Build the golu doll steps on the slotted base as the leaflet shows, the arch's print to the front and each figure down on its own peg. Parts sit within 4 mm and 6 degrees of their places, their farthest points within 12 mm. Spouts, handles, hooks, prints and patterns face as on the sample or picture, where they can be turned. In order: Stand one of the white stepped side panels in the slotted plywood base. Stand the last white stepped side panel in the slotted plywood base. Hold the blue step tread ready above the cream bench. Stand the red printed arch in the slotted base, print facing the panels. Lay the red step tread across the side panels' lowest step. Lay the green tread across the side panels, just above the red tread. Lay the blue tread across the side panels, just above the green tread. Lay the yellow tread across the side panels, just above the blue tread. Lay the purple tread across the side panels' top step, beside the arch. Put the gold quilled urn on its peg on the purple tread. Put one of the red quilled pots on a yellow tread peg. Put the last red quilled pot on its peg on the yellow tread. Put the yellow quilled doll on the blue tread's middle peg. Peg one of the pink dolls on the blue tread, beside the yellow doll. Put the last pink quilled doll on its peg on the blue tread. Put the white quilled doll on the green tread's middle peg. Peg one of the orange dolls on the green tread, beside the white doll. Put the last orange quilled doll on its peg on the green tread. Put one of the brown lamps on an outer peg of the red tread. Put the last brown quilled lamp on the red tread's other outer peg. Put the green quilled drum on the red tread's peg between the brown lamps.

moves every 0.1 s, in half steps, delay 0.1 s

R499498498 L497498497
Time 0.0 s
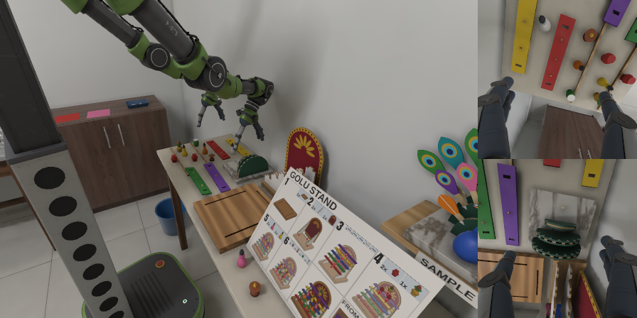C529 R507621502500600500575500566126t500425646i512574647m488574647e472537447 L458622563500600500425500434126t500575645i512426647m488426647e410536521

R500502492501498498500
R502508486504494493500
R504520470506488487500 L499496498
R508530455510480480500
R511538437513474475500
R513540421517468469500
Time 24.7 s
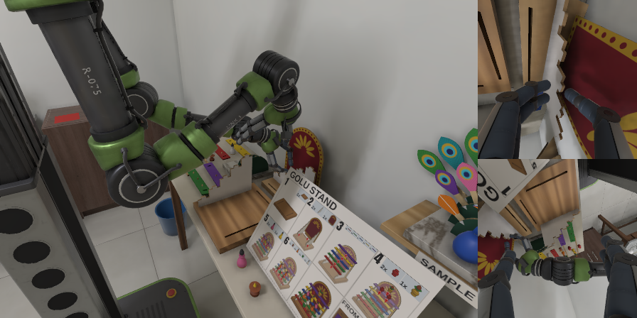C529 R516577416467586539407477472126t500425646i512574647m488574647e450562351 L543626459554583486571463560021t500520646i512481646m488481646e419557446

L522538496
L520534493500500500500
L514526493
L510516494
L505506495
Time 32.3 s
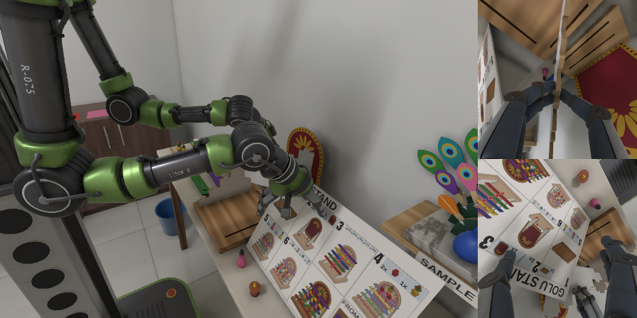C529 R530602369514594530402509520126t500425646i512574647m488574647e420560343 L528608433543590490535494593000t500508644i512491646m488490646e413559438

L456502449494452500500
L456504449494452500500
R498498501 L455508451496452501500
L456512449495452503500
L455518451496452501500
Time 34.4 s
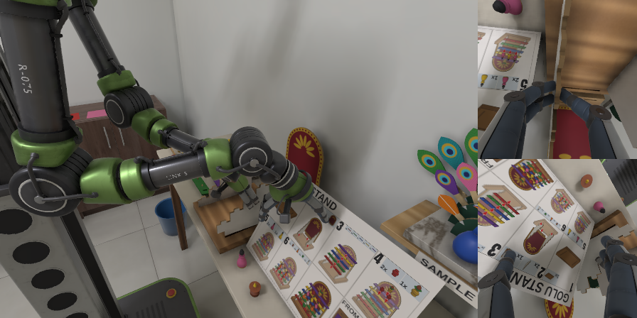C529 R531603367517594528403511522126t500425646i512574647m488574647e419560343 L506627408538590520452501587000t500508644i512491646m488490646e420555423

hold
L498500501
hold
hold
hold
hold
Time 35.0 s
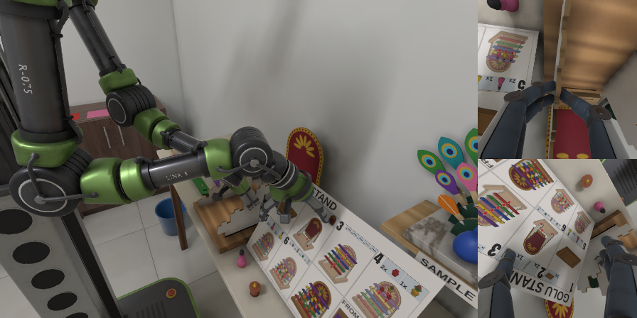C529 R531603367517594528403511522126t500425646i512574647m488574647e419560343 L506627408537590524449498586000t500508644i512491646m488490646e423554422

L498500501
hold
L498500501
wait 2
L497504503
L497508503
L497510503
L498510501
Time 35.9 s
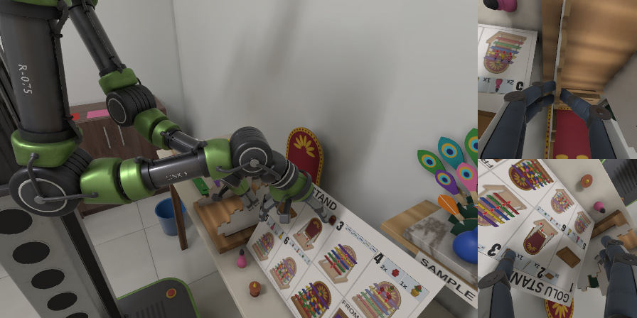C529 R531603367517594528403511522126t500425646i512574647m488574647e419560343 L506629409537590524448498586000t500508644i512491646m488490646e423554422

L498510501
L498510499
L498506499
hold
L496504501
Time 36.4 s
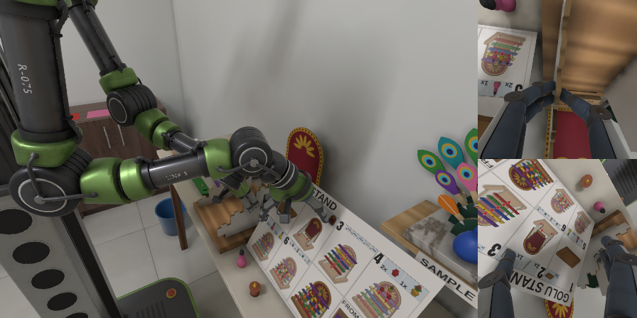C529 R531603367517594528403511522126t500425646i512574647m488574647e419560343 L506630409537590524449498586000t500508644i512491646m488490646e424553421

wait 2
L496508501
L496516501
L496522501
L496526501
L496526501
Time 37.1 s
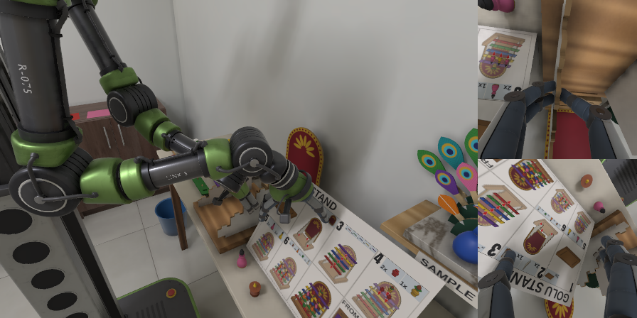C529 R531603367517594528403511522126t500425646i512574647m488574647e419560343 L506632409537590524448498586000t500508644i512491646m488490646e424553421

L496526501
hold
Lt500488495m500515492
L495504503
L495498503
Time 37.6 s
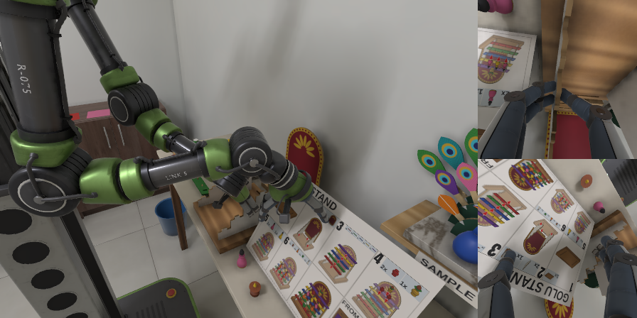C529 R531603367517594528403511522126t500425646i512574647m488574647e419560343 L506635408537590524448498586000t500509644i512492645m488491645e426552420

L495496503
hold
hold
hold
hold
hold
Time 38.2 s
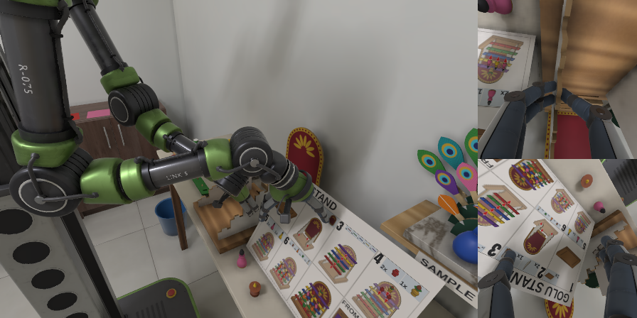C529 R531603367517594528403511522126t500425646i512574647m488574647e419560343 L506634409537590524449498586001t500509645i512492645m488491645e425552420

Lt500493497i500508497m500507497
Lt500500499i500501500m500501500
Lt500502500i500499500m500499500
Lt500502500i500497500m500497500
Lt500503500i500496499m500496499
Lt500508500i500493500m500493500
Lm500494501
Li500495501
Lm500497501
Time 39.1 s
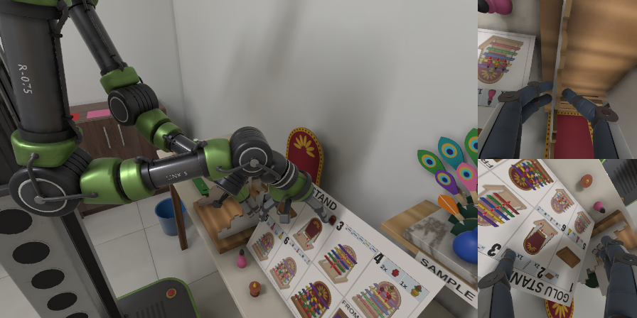C529 R531603367517594528403511522126t500425646i512574647m488574647e419560343 L506634409537590524449498586016t500518645i512484646m488484645e425552420

hold
R498492501 L494492498
R498484501 L489480495
R498470501 L482462491i500499500
R498456499 L476444487
R496450499 L476434487500506500500
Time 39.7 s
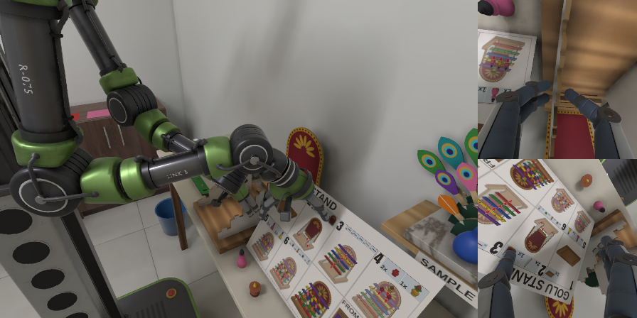C529 R531601367517594528403511522126t500425646i512574647m488574647e419560343 L505632408537590524449498586020t500519645i512482646m488481646e423553421

R498452501 L483432495498518499500
R498464501 L497440505496530499500
L510448515494540500500
L520458520495544503500
L525464521497548503500
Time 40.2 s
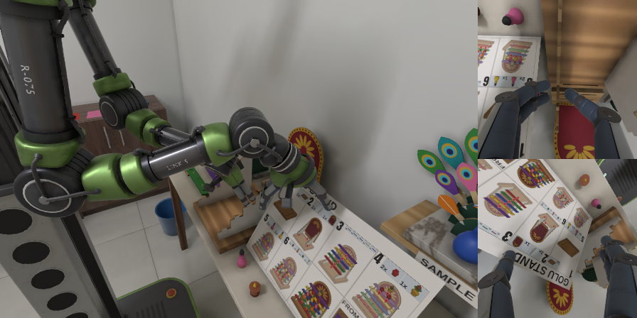C529 R531593367517594528403511522126t500425646i512574647m488574647e421560343 L503620407539590517460500592021t500519645i512481646m488481646e415557426

L529468522499548504500
L531470523499550504500
L531470523501548504500
L532472521501548504500
L534472521501548504500
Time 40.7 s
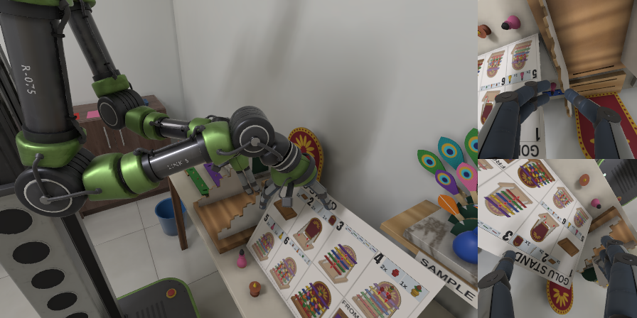C529 R531593367517594528403511522126t500425646i512574647m488574647e421560343 L509613411539592502493501600021t500519645i512481646m488481646e411559431

L536474522501548504500
L534474519503548505500
L534474519503546503500
L529478516503540503500
L521482514501530502500
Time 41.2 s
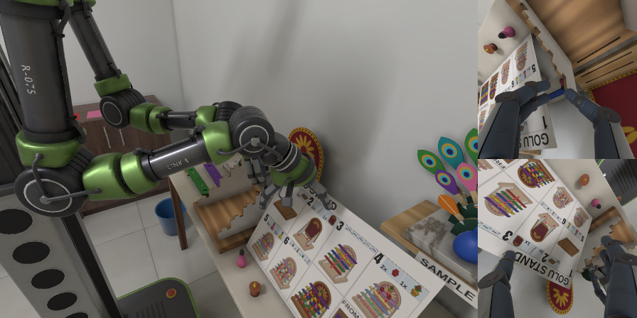C529 R531593367517594528403511522126t500425646i512574647m488574647e421560343 L516608415534594490527500596021t500519645i512481646m488481646e412559433

L512488509502520501500
hold
L501496502
hold
hold
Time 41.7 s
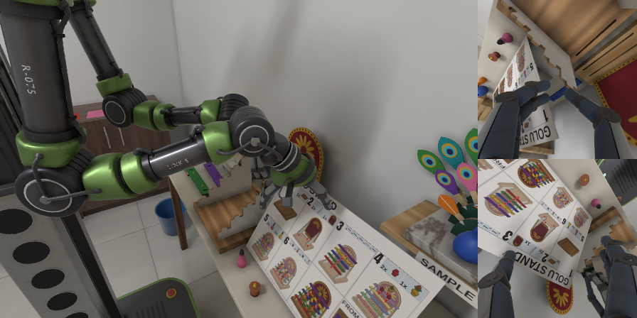C529 R531593367517594528403511522126t500425646i512574647m488574647e421560343 L520606416532594487541499591021t500519645i512481646m488481646e413559434

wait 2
B501500498
B502501496
B504502493
B505503490
L498500501 B507503487
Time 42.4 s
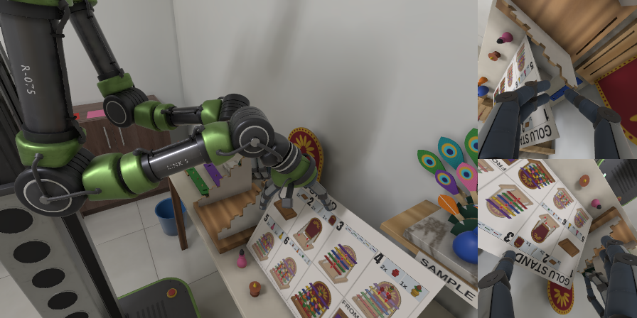C529 R531593366517594528403511523126t500425646i512574647m488574647e421560343 L521606416532594486542499591021t500519645i512481646m488481646e414559435

B508504486
B509504485
B509505483
B509504482
B509504483
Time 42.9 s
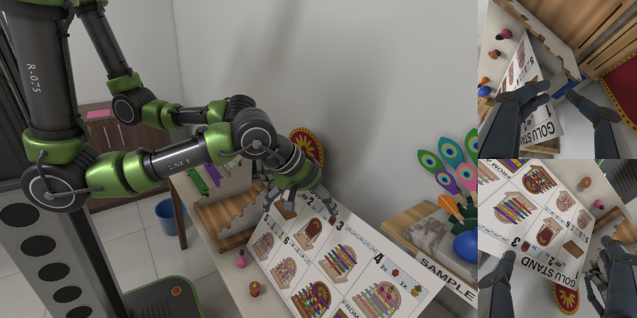C529 R533593363519594527405511528126t500425646i512574647m488574647e421560346 L525606413531594485546499589021t500519645i512481646m488481646e419559437

B508504484
B508505485
B507504486
B506503488
B505502491
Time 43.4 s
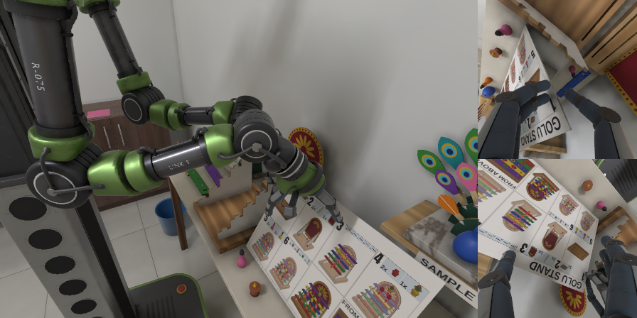C529 R534593359520594526406511533126t500425646i512574647m488574647e422560349 L529606409530594483551499586021t500519645i512481646m488481646e425559440

B503502494
hold
hold
B501500499
hold
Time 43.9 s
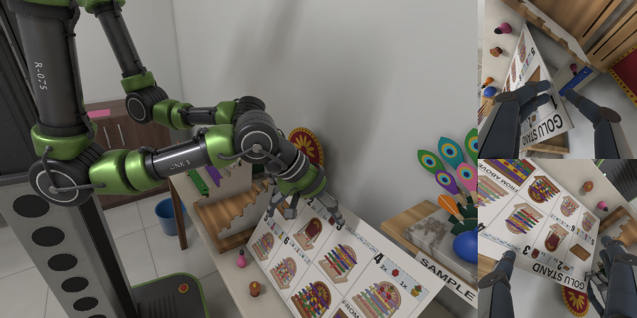C529 R534593358521594525407511535126t500425646i512574647m488574647e422560349 L530606408529594482553499585021t500519645i512481646m488481646e427559441

B501500498
B501501498
B502501497
B502501496
B502501495
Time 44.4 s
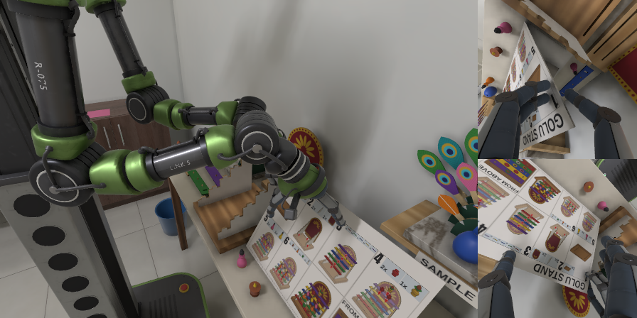C529 R535593357521594525407511536126t500425646i512574647m488574647e422560350 L531606408529594482554499584021t500519645i512481646m488481646e428559441

B503501495
B503502495
B503502494
B503502493
B504501493
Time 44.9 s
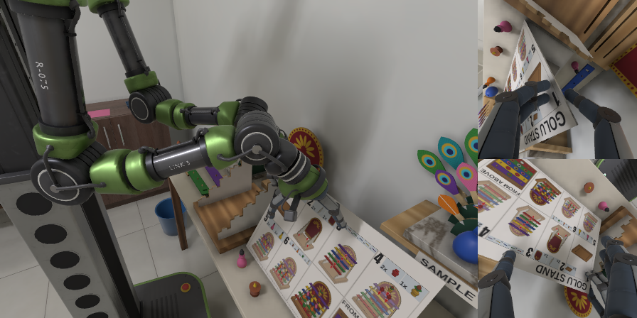C529 R535593356521594525408511538126t500425646i512574647m488574647e422560351 L532606407529594482555499583021t500519645i512481646m488481646e429559442

B504502493
B504502493
B504502492
B505502491
B505503491
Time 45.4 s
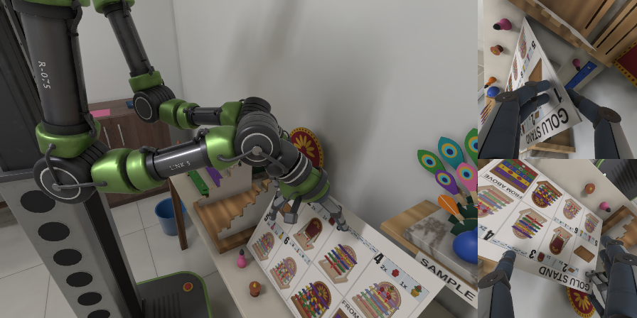C529 R535593354522594524409511540126t500425646i512574647m488574647e423560352 L534606405529594481557499582021t500519645i512481646m488481646e432559443

B505503491
B504502491
B505502491
B505502491
B505503491
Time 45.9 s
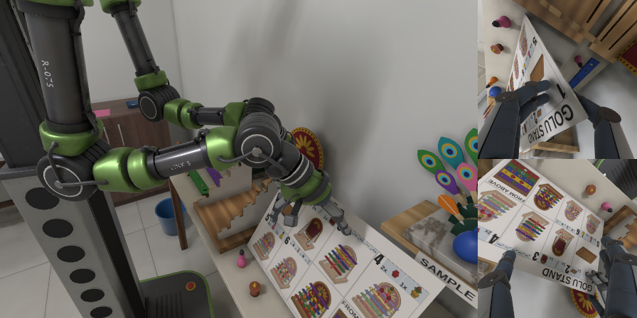C529 R536593352523594524410511543126t500425646i512574647m488574647e423560353 L536606403528594480560499580021t500519645i512481646m488481646e436559444

B505503491
B505503491
B505502490
B505502490
Lm500500501 B505502491
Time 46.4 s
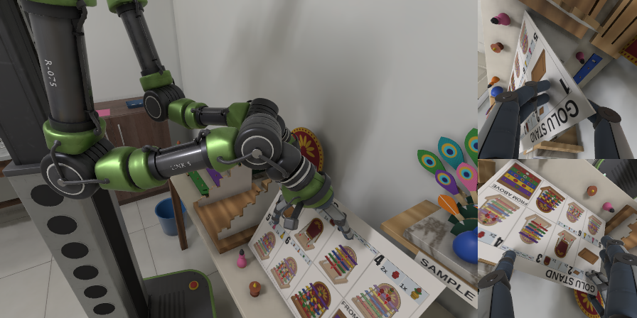C529 R536593350524594523412511546126t500425646i512574647m488574647e424560355 L538606401527594479563499578021t500519645i512481646m488481646e439559445

B504503492
B504502492
Lm500501500 B504502491
B505502492
B504503492
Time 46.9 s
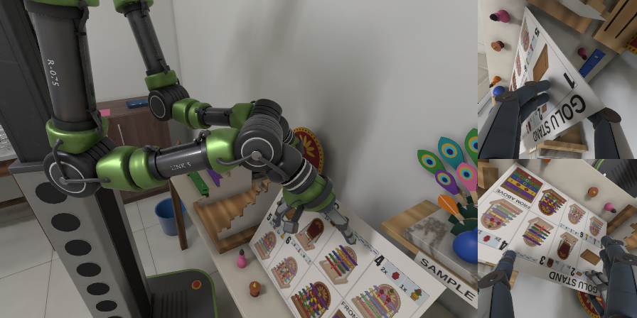C529 R537593347524594522413511549126t500425646i512574647m488574647e424560356 L540606398527594478565499576021t500519645i512481646m488481647e443559446

B504502493
B504502493
B504501494
B503502494
Lm500501499 B502501494
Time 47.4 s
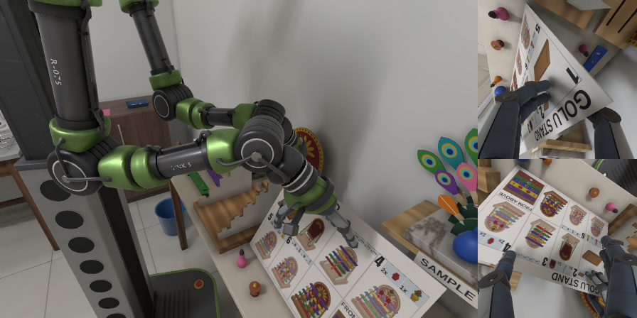C529 R537593346525594521415511551126t500425646i512574647m488574647e425560357 L542606396526594477567499574021t500519645i512481646m488481647e446559446

B502501495
B502501496
Lm500499500 B502502497
B502501497
B502501497
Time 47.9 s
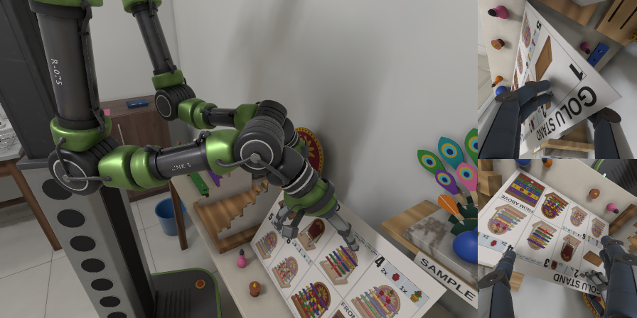C529 R537593344525594521416511552126t500425646i512574647m488574647e425560358 L543606395526594477568499573021t500519645i512481646m488482646e447559447

hold
hold
B500500499
hold
B501500498
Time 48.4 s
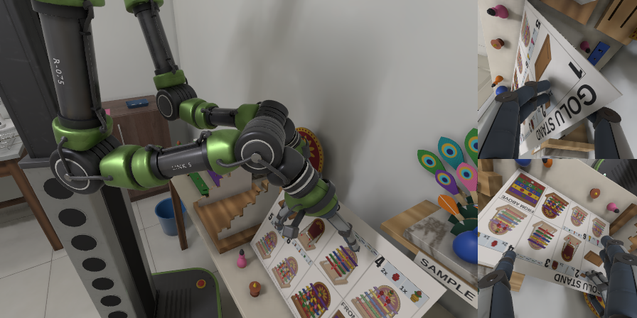C529 R537593344525594521416511553126t500425646i512574647m488574647e425560358 L543606395525594477569499573021t500519645i512481646m488481646e448559447

B502501496
B504502493
B505502491
B506503490
B506503489
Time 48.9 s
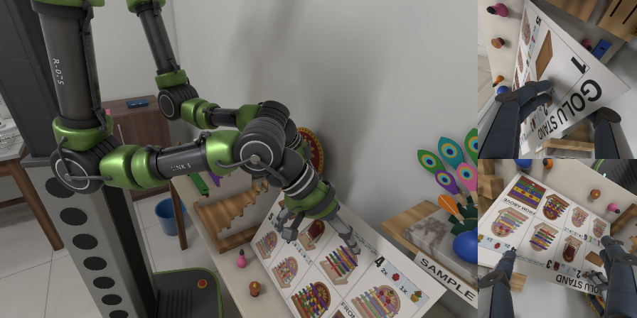C529 R537593343526594520417511555126t500425646i512574647m488574647e426560359 L544606393525594476570499571021t500519645i512481646m488480646e450559447

Lm500501500 B507504487
B508504485
B509504484
B509504483
B509505482
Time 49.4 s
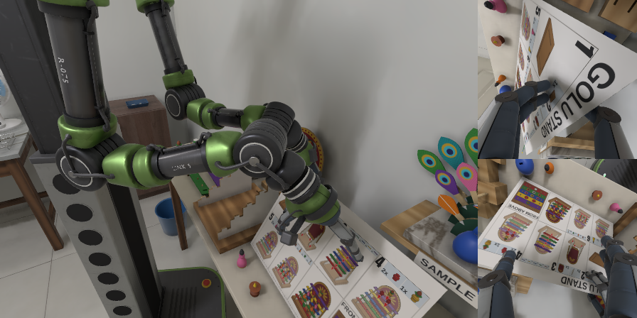C529 R537593339527594519420511558126t500425646i512574647m488574647e427560361 L547606389524594475574499568021t500519645i512481646m488480646e456559448

B509505482
Lm500502500 B510505482
B510504482
B509505482
B509505483
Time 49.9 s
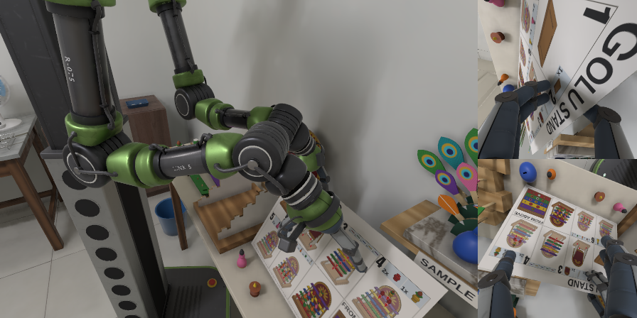C529 R537593335528594517424511564126t500425646i512574647m488574647e428560364 L550606384522594474578499563021t500519645i512481646m488481647e463559449

B509505484
B508504485
B507503486
B507503487
B506503489
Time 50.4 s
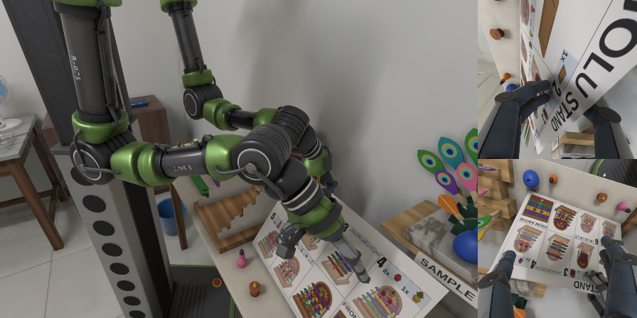C529 R537593331529594516427511568126t500425646i512574647m488574647e430560366 L553606379521594472581499558021t500519645i512481646m488482646e469559449

Lm500499500 B505503490
B504502492
B503501494
hold
B501501497
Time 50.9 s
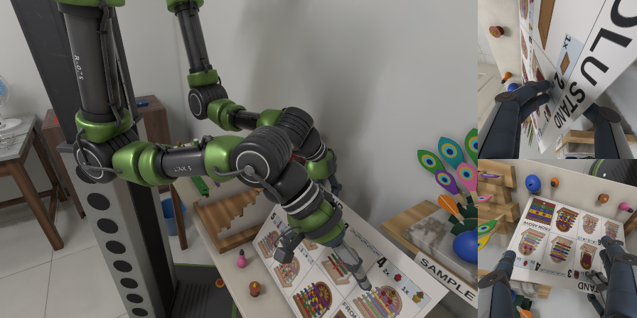C529 R537593329529594515430511570126t500425646i512574647m488574647e431560367 L554606377520594472583499556021t500519645i512481646m488481647e473559449

B506503490
B512506478
B514507474
L505502503499500502500 B509505483
hold
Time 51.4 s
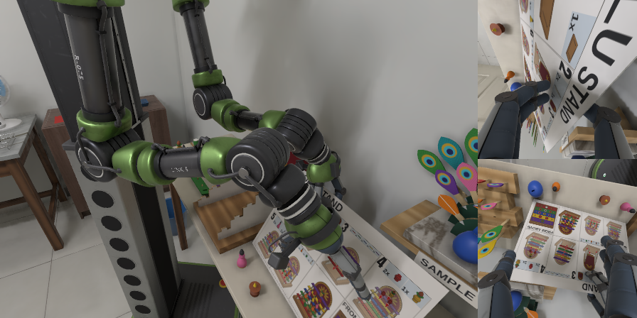C529 R536593325530594513433511574126t500425646i512574647m488574647e432560369 L555606372518594471586499551021t500519645i512481646m488481647e478559448

hold
Li500501500
hold
hold
hold
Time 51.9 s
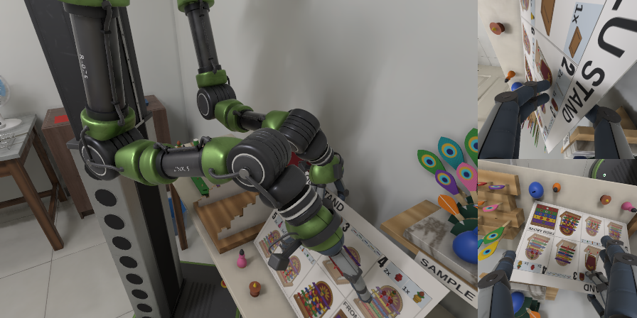C529 R535593324530594513434511574126t500425646i512574647m488574647e432560370 L555606371518594471586500550021t500519645i512481646m488481647e479559448

hold
hold
hold
hold
hold
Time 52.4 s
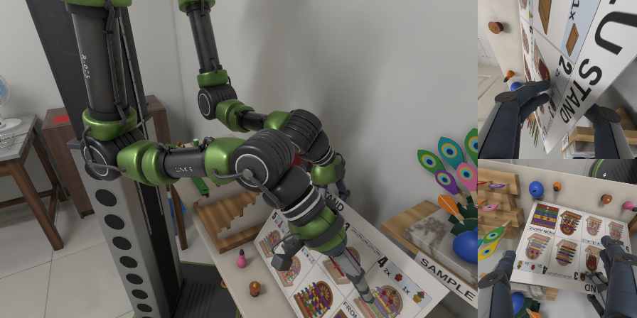C529 R537593324530594513434511574126t500425646i512574647m488574647e433560369 L556606371517594471586500551021t500519645i512481646m488481647e480559448

hold
Lt500501500
Lt500506502i500495502m500495502
Lt500522506i500479505m500479505
Lt500537504i500465503m500462503
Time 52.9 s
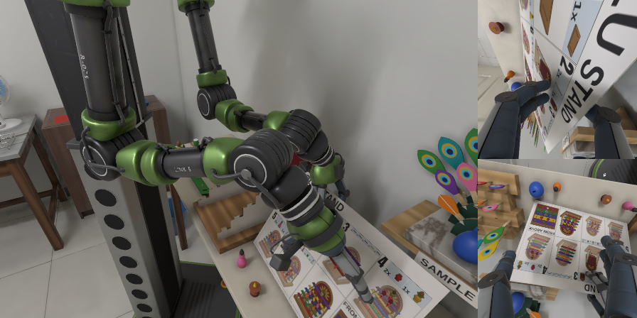C529 R536593324530594513434511574126t500425646i512574647m488574647e433560369 L556606371517594471586500550024t500521646i512480647m488480647e480559448

Lt500545498i500454498m500459499
Lt500533495i500464495m500466495
Lt500519496i500479496m500480496
Lt500508498
Lm500496499
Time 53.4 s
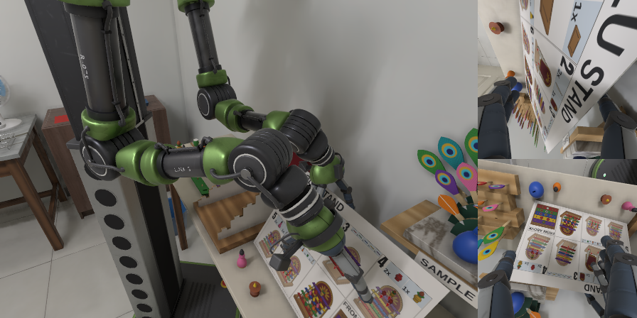C529 R536593324530594513434511574126t500425646i512574647m488574647e433560369 L556606371517594471586500550126t500572646i512428647m488430648e480559448

hold
L498486501
L498470501t500497500i500503500m500502500
L498448501t500489500i500511500m500511500
L498432501t500489500i500511500m500511500
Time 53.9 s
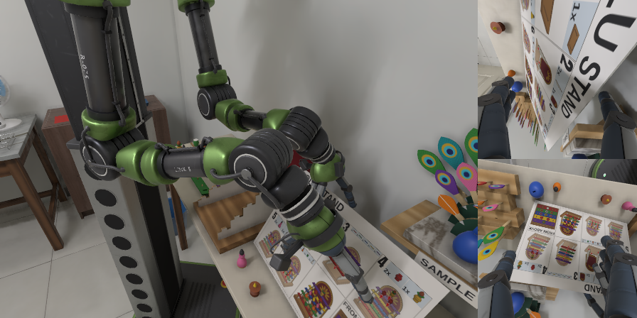C529 R536593324530594513434511574126t500425646i512574647m488574647e433560369 L556604371517594471586500551126t500573646i512428647m488428647e480559448

L499420504t500490499i500510499m500510499
L500414506t500490499i500510499m500510499
L508416523501500502500t500489500i500511500m500511500
L517424544505500505500t500488500i500512500m500512500
L530446574510502509500t500488500i500512499m500512499
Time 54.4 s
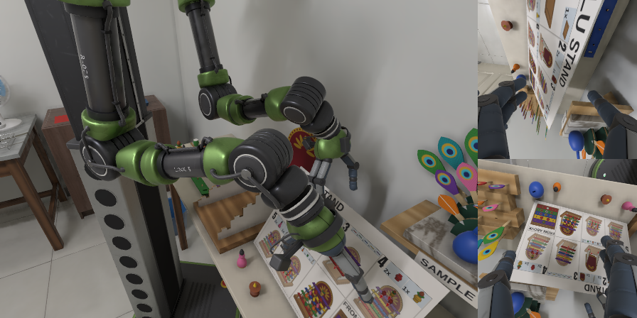C529 R536593324530594513434511574126t500425646i512574647m488574647e433560369 L557588373517594471586500550091t500555646i512447647m488447647e481558446

L539470602513502512500t500489495i500512494m500511494
L541498619515502514500t500488490i500512489m500512489
L539522626517502515500t500494496i500503499m500503499
L526546625517502515500t500494500i500505498m500506498
L515564620517502513500t500497495i500502495m500503495
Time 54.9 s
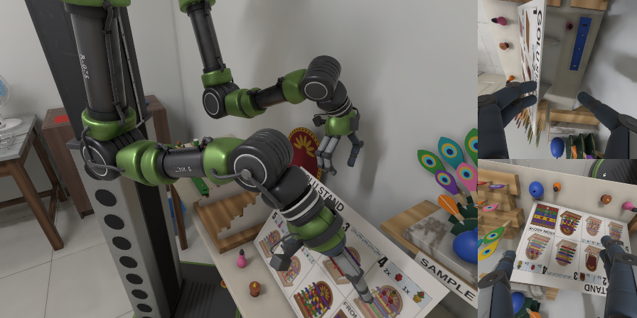C529 R536593324530594513434511574126t500425646i512574647m488574647e433560369 L564585394508598479587503549060t500539639i512462641m488461641e484559450

L500584610518502511500t500496498i500504498m500503498
L488594600516500509500t500491496i500506499m500505499
L474606588517500507500t500501499i500499500m500498500
L465612578515498506500t500498498i500502498m500503498
L463616569513498506500t500493497i500506497m500506497
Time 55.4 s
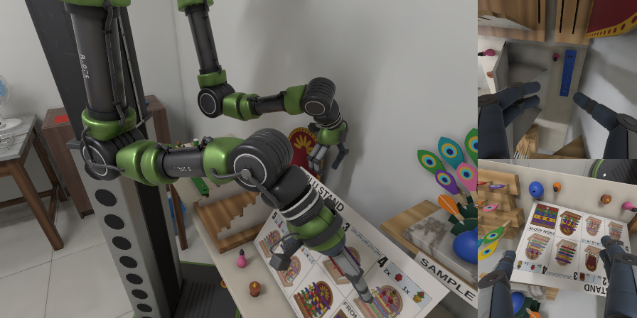C529 R536593324530594513434511574126t500425646i512574647m488574647e433560369 L564603415500600491587504549048t500533636i512467637m488467637e479561459

L463618562511498505500t500503500i500497500m500498500
L471616554510498503500t500500498i500500499m500500499
L480610544t500507499i500495499m500495499
L490590528504498501500
L498568516
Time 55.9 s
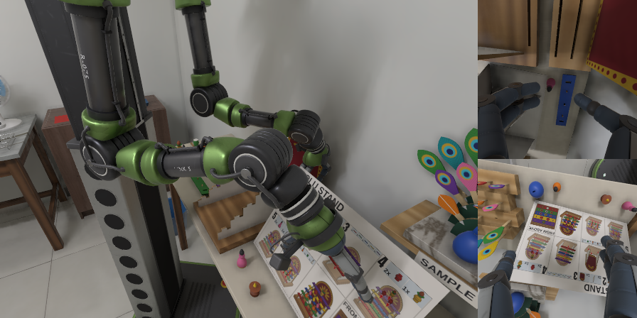C529 R536593325530594513434511574126t500425646i512574647m488574647e433560369 L558626426498600498586503551049t500534633i512467635m488467635e471562465

L502540507
L501520502
hold
hold
hold
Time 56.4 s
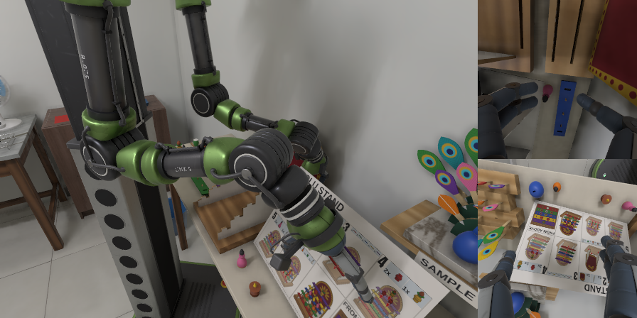C529 R536593324530594513434511574126t500425646i512574647m488574647e433560369 L558634428497600498586503551054t500536633i512465635m488465635e472562464

L501498498500494500500
L503498495500488500500
L507498489500476500500
L510498486499466502500
L513498481499456502500
L514498479497452503500
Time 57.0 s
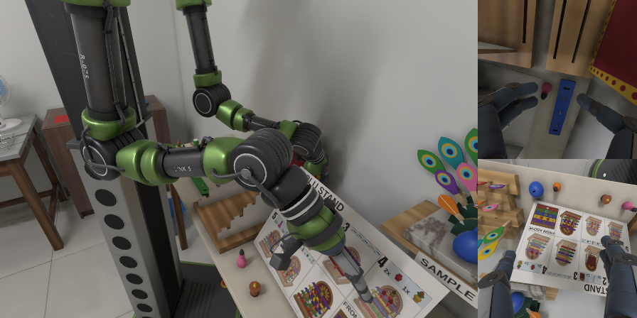C529 R536593325530594513434511574126t500425646i512574647m488574647e433560369 L559634426497600498580504560054t500536633i512465635m488465635e475562462

L514496477497450503500
L514496479497450503500
L514496479498450501500
L513496481498450501500
L513496481498450501500
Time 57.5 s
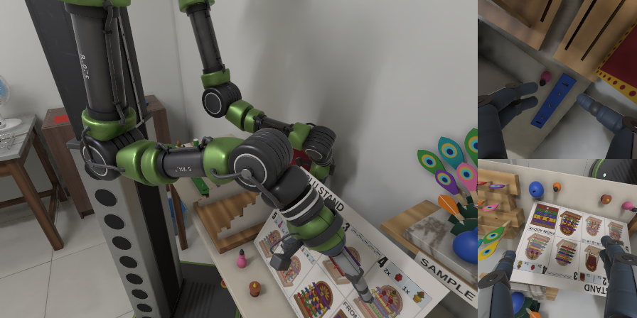C529 R536593324530594513434511574126t500425646i512574647m488574647e433560369 L562633422496600495555506584054t500536633i512465635m488465635e484560456

L513498481497450503500
L513498481497450503500
L513498481498450501500
L511496482498448501500
L511496482498448501500
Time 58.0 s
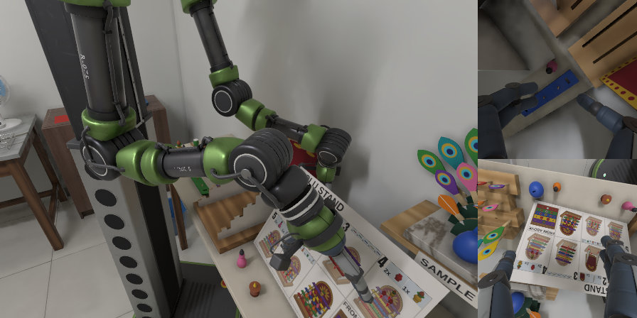C529 R536593324530594513434511574126t500425646i512574647m488574647e433560369 L565633417497600492522508597054t500536633i512465635m488465635e492556451

L511496482496450501500
L511496482496450501500
L509498484496450499500
L509498484498450499500
L509498484498450499500
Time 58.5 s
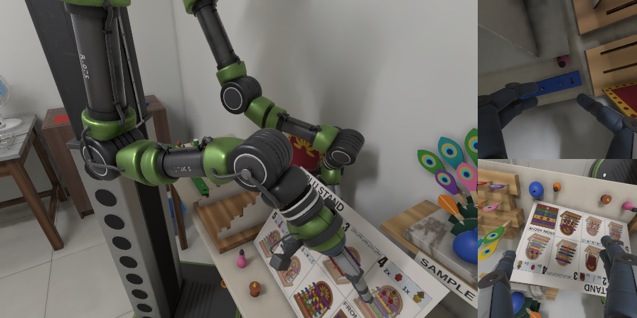C529 R536593324530594513434511574126t500425646i512574647m488574647e433560369 L568633413500599489486511598054t500536633i512465635m488465635e499553447

L510498484498450499500
L509498484498450499500
L508498486496450499500
L506496485496450499500
L506496485496448499500
